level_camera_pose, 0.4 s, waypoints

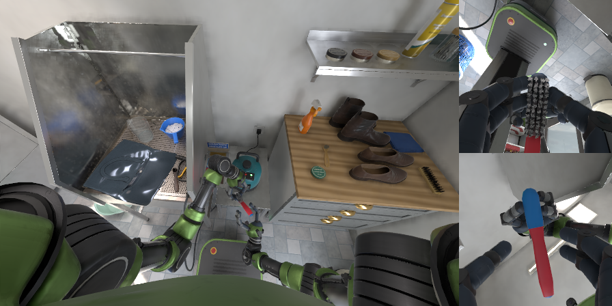R 77 772 202, -41 -63 66, -84 0 -54, 55, tips 0 -37 145, 12 36 146, -12 35 146. L 38 754 266, 6 93 -37, 92 9 37, 16, tips 0 19 145, 12 -14 146, -12 -14 145. Base. Head 5 55. Camera 1655, 0 82 57, 100 0 0
R519693300459437566416500446055t500500500i500500500m500500500 L509689316506593463592509537016t500500500i500500500m500500500 B500500500 E500500

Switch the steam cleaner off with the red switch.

R524693307484435574413474458065t500495500i500505500m500506500 L505687329495598481596509525002t500481493i500516493m500516493
